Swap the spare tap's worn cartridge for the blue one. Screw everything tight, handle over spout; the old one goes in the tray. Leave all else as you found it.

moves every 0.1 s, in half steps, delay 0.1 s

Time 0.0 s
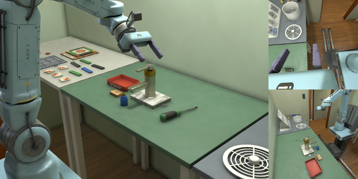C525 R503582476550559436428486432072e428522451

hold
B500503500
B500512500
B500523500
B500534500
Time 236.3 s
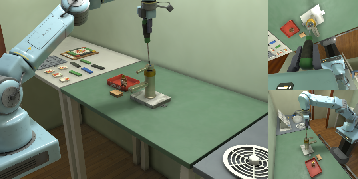C525 R512588585500600502567501426029e445554541

R507500512493390494500
R502498513493390494500
R498498514493390494500
R496498513495388494500
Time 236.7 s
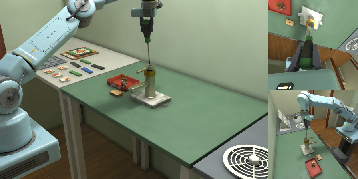C525 R513588587504600498599495491029e448555540

R493500510495388494500
R491500510493390494500
R486498511493388494500
R488500507494390492500
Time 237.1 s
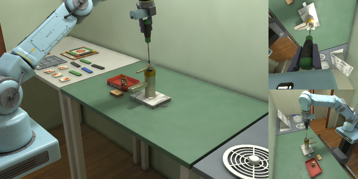C525 R512588590510600500571493570029e443550539

R485498502494390492500
R485498500493386494500e480464484
R488500497493388494500e485468481
R487502494493392494500
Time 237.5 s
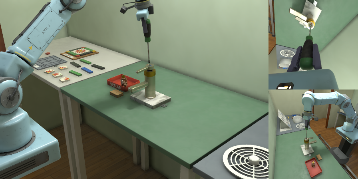C525 R509588590512599505494495600029e439541536

R488500492493392494500
R493500489494392492500
R495500488496396493500
R495498488495396494500
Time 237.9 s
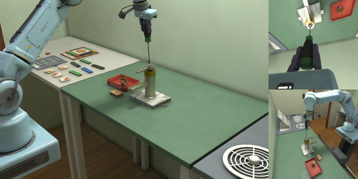C525 R507588588511599510423502564029e440536529

R500498487495398494500
R502500488495400494500
R502500488495408494500
R503500490495426494500
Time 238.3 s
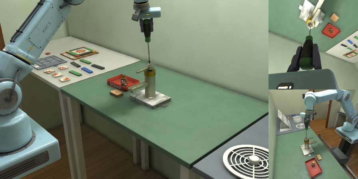C525 R507588585505599513402507483029e444535523

R504500495497452497500
R501500498499474498500
hold
R500498500
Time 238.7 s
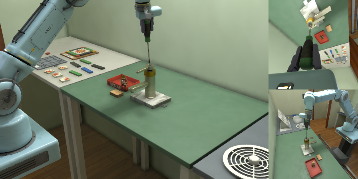C525 R507588584504599512408508461029e446535522

hold
hold
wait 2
R500500500
R501502498
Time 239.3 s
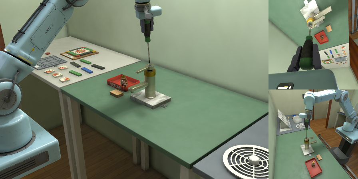C525 R507588585504599512408508462029e446535523

R502508499500498500500
R502512501502500501500
R499512502501516502500
R499508504501538502500
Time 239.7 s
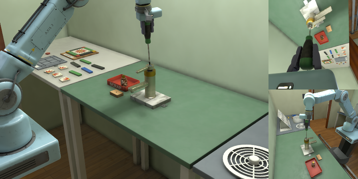C525 R507590584504599513406508466029e446535523

R497506510503566503500
R497506512505588506500
R500506515505598506500
R502506513504602507500
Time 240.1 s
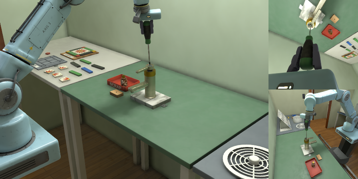C525 R507590587508599512403505525029e442535526

R504506514506604508500
R505506512506604508500
R507506512504608507500
R509508511504608507500
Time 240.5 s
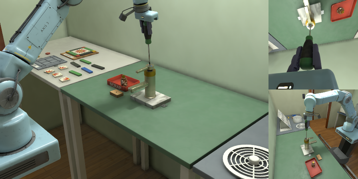C525 R508590589512599509451498587029e439538532

R512508508506610508500
R513508504506610508500
R514508502506614508500
R513508498506612508500
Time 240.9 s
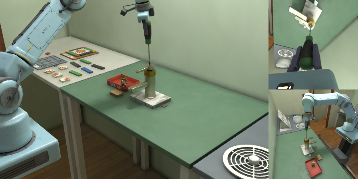C525 R511590590512599503532493595029e440546538

R514508496506616508500
R512508493506614508500
R509508490506612508500
R508508488506612508500
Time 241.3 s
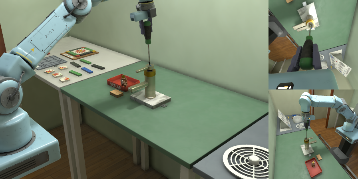C525 R513590588508600499592493538029e445553540

R506510487506616508500
R502510488506616508500
R497510489506612508500e492506512
R495510488506612508500
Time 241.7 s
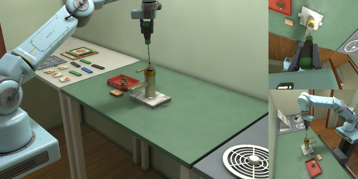C525 R514590585502600501589498454029e446555541

R493510489506610508500
R492510493504604507500
R493506496504586507500
R494502498503554505500
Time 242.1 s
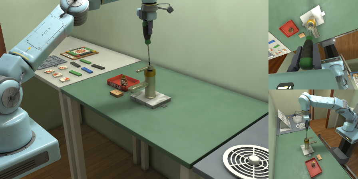C525 R512590583499600505533505406029e441554543

R498496499
R499490502498492499500
R503488503499458498500
R507492506497426497500
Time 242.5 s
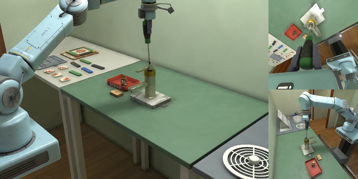C525 R512589584499600504537504407029e442554543

R508496509495406494500
R507498511495398494500
R505498512495392494500
R504500514493388494500
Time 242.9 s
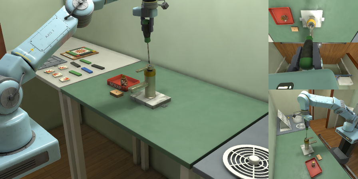C525 R514588586502600500591499458029e448556540

R500500515494388492500
R496498513496388493500
R492496512495388494500
R491500510493390494500
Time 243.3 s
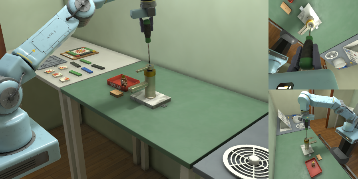C525 R513588589507600500591494541029e447554540

R489500509494388492500
R486500506494390492500
R487500502493390494500e474466490
R485500500493388494500
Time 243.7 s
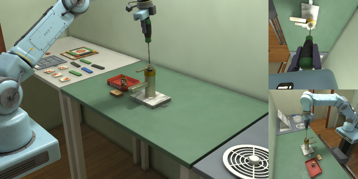C525 R511588590511599503527494596029e441546538

R486500498494390492500
R487500494496394493500
R490500491495392494500
R493498489493392494500
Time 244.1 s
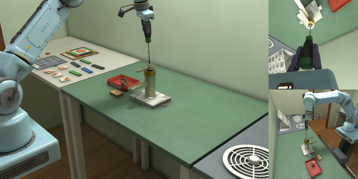C525 R508588589511599509438499579029e439539533

R493500489494392492500
R495500488496398493500
R498498487495400494500
R502500488495400494500
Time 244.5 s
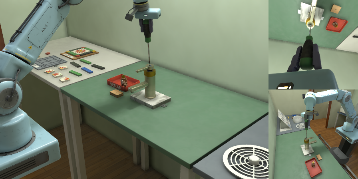C525 R507588586507599512401505512029e442535526

R503500488496402493500
R503500488497424495500
R502500492497450497500
R502500499499474498500
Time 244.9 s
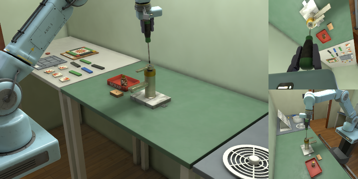C525 R507589584503599512407508465029e446535523

hold
hold
hold
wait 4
R500502500500498500500
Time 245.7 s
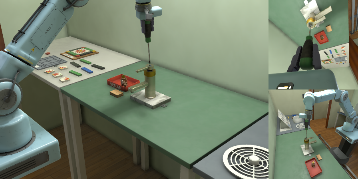C525 R507589584504599512408508461029e446535522

R498506499
R498510501498502499500
R499510502500514500500
R499510504501530502500
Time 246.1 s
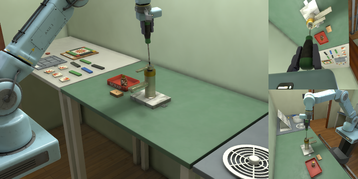C525 R507590585504599512407508464029e446535523

R498506508503558503500
R497506512503582505500
R498506514505596506500
R500506513505600506500
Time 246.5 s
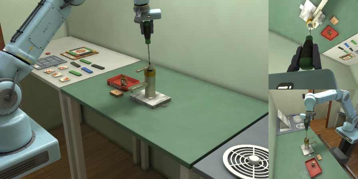C525 R507590586508599512402506520029e442535526

R502506513506604508500
R505506512506606508500e483520537
R507506511504606507500
R509506511504608507500
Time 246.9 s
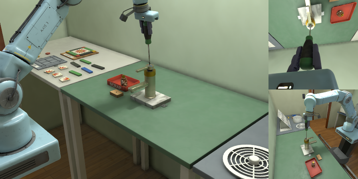C525 R508590589512599508454499589029e438538533

R510506507504610507500
R511506505506610508500
R512506502506610508500
R513506500506610508500
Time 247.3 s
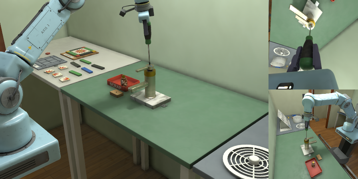C525 R510590590512599503534493594029e440545539

R513508498506610508500
R512508495506608508500
R511508493506606508500
R507508490504600507500
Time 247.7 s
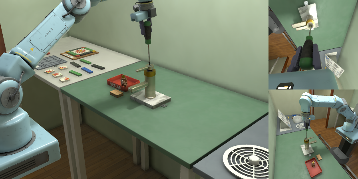C525 R513590589508600499591493542029e444553541

R505508491505580506500
R502508494503554505500
R501508498501530504500
hold
